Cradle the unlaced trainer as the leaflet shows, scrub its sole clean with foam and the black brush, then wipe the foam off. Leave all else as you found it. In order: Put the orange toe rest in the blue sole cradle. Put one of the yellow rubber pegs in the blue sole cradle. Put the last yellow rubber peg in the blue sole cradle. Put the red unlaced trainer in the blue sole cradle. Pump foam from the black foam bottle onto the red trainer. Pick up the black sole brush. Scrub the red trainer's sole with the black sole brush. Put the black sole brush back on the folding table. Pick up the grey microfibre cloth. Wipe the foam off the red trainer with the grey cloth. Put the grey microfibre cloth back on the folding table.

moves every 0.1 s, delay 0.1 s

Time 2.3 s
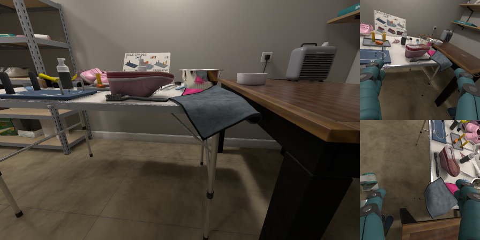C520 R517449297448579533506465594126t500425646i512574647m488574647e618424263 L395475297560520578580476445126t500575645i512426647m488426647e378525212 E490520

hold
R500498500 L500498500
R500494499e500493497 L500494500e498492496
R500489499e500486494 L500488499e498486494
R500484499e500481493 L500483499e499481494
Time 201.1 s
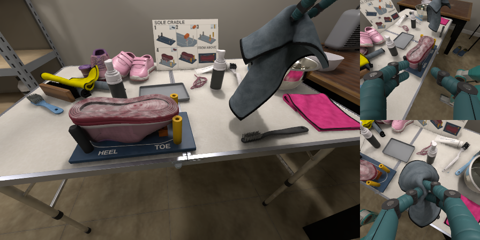C541 R553503328466584544578499562000t500498645i512511650m488517643e616500260 L415504282569557544553502415040t500529646i512472647m488472646e367496186 E494541

R450489482498491499500e486483527
R451489481499491499500e485480528
R451490481498491499500e480481530
R450491483498491499500i500471486e472485530
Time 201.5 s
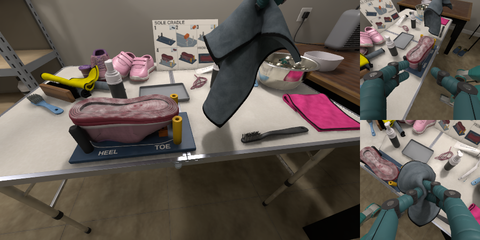C541 R530498319463585537569498572000t500498645i512511650m488516643e609493273 L415504282569557544553502415040t500529646i512472647m488472646e367495186 E494541

R448495486498490499500e469483529
R448503490498488499500e466488526
R450509495498487499500e463498521
R460512499498488499500e468504514
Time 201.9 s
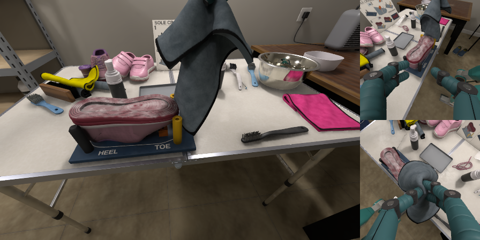C541 R507498314460587528556499583000t500498645i512511650m488516643e596486286 L415504282569558544553502415040t500529646i512472647m488472646e367495186 E494541

R473511502499491499500e478504507
R487507502
R496501501500498500500
R500501500
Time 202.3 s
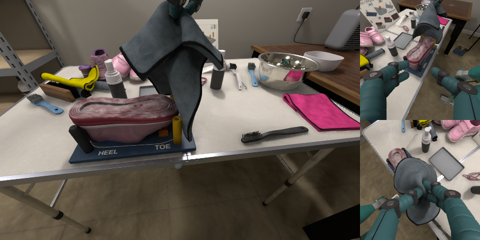C541 R497501314459588522547500588000t500499645i512511650m488516643e585487290 L415504282569557544553502415040t500529646i512472647m488472646e367496186 E494541

hold
hold
hold
hold
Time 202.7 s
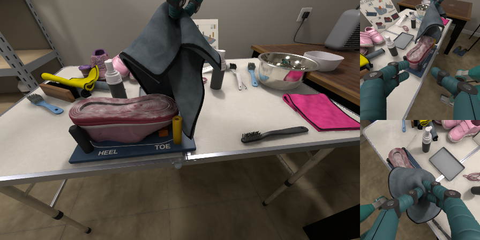C541 R497502314459588522547500588000t500499645i512511650m488516643e585487290 L415504282569557544553502415040t500529646i512472647m488472646e367496186 E494541

hold
hold
hold
hold
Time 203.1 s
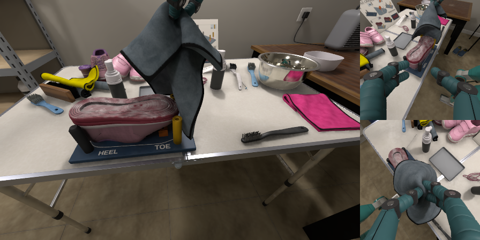C541 R497502314459588522547500588000t500499645i512511650m488516643e585487290 L415504282569557544553502415040t500529646i512472647m488472646e367496186 E494541

hold
R499511500
R497525499
R495539499
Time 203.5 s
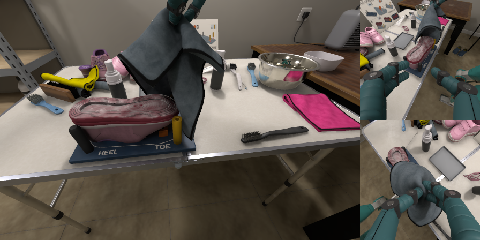C541 R497505314459588522547500588000t500499645i512511650m488516643e585488290 L415504282569557544553502415040t500529646i512472647m488472646e367496186 E494541

R493547499
R494550499
R496546499
R498539500e501522486
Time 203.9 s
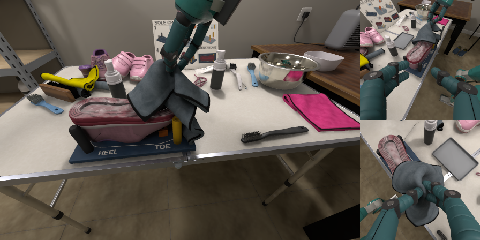C541 R494526314459588522547500588000t500499645i512511650m488516643e586498285 L415504282569557544553502415040t500529646i512472647m488472646e367496186 E494541

R498532500
R499525500
R500517500
R500509500
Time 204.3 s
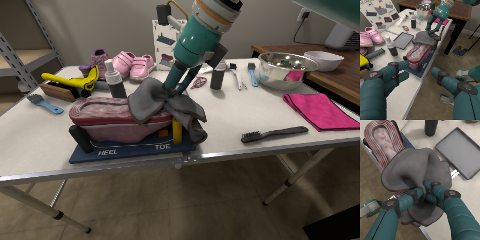C541 R494538314458588522547500588000t500499645i512511650m488516643e587506280 L415504282569557544553502415040t500529646i512472647m488472646e367496186 E494541

hold
hold
hold
R500501501
R502502508
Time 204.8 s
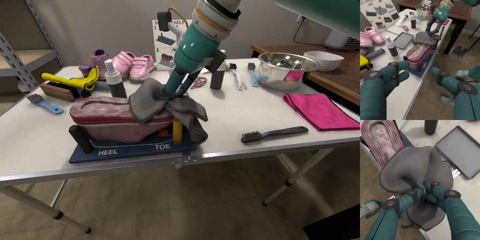C541 R494540314458588522547500588000t500499645i512511650m488516643e587507279 L415504282569557544553502415040t500529646i512472647m488472646e367496186 E494541

R503502512
R503500494
R502499476
R495499494
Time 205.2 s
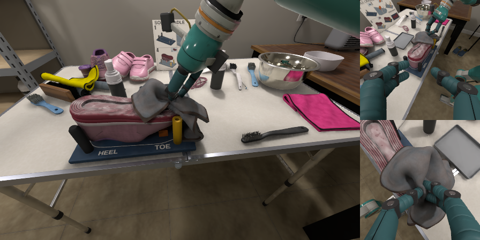C541 R495540313459588522547500588000t500499645i512511650m488517643e588506279 L415504282569557544553502415040t500529646i512472647m488472646e367496186 E494541

R487498519
R488498504
R493499479
R485496493
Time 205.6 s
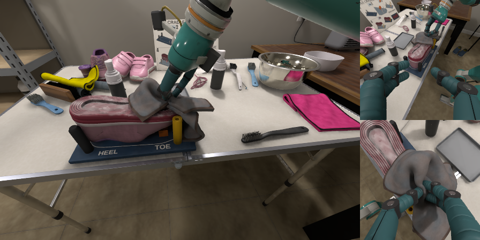C541 R491539313459588522547500588000t500499645i512511650m488517643e585506280 L415504282569557544553502415040t500529646i512472647m488472646e367496185 E494541

R471493518
R458495518
R453499505
R451501497
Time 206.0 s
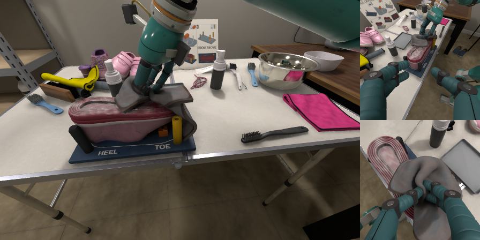C541 R477538316459589521547500588000t500499645i512511650m488517643e574505285 L415504282569557544553502415040t500529646i512472647m488472646e367496185 E494541

R451501495
R451501496
R451500496
R451499493
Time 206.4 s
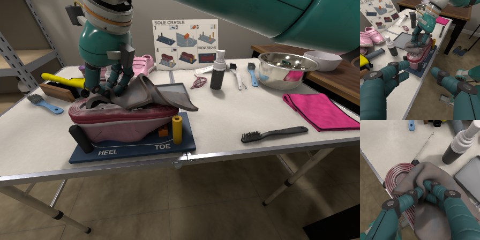C541 R455538315459589522547500588000t500499645i512511650m488516643e553502288 L415504282569557544553502415040t500529646i512472647m488472646e367496186 E494541

R456499489
R483500490
R512501493
R527503495
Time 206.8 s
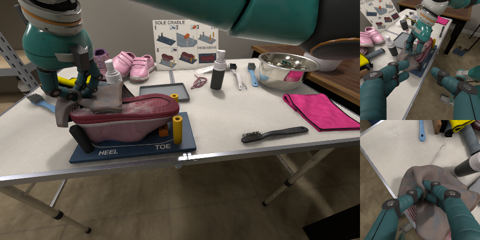C541 R443538311459588522547500588000t500499645i512511650m488517643e539499287 L415504282569557544553502415040t500529646i512472647m488472646e367496186 E494541

R530504496
R536503499
R544502502
R549502504
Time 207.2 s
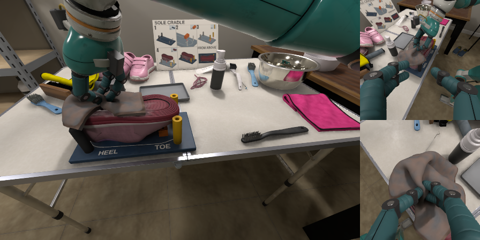C541 R458539310458588522547500588000t500499645i512511650m488516643e552503287 L415504282569557544553502415040t500529646i512472647m488472646e367496186 E494541

R549503505
R548503505
R548503504
R547505506
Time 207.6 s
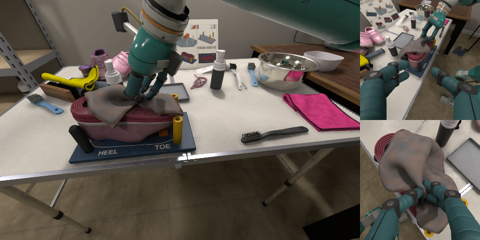C541 R479540311458588522547500588000t500499645i512511650m488517643e573504286 L415504282569557544553502415040t500529646i512472647m488472646e367496186 E494541

R545506508
R542507507
R540507505
R539505504
